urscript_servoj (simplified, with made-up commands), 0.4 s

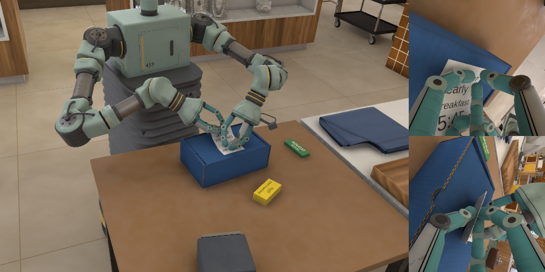R joints 62 35 -64 128 63 -71 93, 507 12 125, 55 67 -50, 71 -5 70, 2, tips 0 -9 148, 7 5 147, -7 7 147. L joints 72 23 -57 86 -124 95 -4, 583 2 109, 13 -59 -80, 83 -38 41, 10, tips 0 14 146, 10 -6 146, -12 -7 146. Torso joints 263. Base. Camera 1369 -632 815, -69 47 -56, 54 84 4
right: servoj([1.0857, 0.6145, -1.1124, 2.2375, 1.0924, -1.2465, 1.6167])
right: rq_move(251)
right: set_thumb([0.000, -0.009, 0.148])
right: set_index([0.007, 0.005, 0.147])
right: set_middle([-0.007, 0.007, 0.147])
left: servoj([1.2622, 0.3978, -0.9971, 1.5010, -2.1649, 1.6503, -0.0636])
left: rq_move(236)
left: set_thumb([0.000, 0.014, 0.146])
left: set_index([0.010, -0.006, 0.146])
left: set_middle([-0.012, -0.007, 0.146])
set_torso([0.263])
set_base([0.000, 0.000, 0.0000])

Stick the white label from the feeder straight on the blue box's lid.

right: servoj([1.0858, 0.6141, -1.1122, 2.2384, 1.0922, -1.2467, 1.6169])
right: rq_move(206)
right: set_thumb([0.000, -0.025, 0.146])
right: set_index([0.018, 0.011, 0.146])
right: set_middle([-0.018, 0.011, 0.147])
left: servoj([1.2571, 0.3988, -0.9982, 1.5003, -2.1657, 1.6486, -0.0642])
left: rq_move(219)
left: set_thumb([0.000, 0.013, 0.146])
left: set_index([0.022, -0.014, 0.151])
left: set_middle([-0.013, -0.007, 0.146])
set_base([0.000, 0.000, -0.0006])
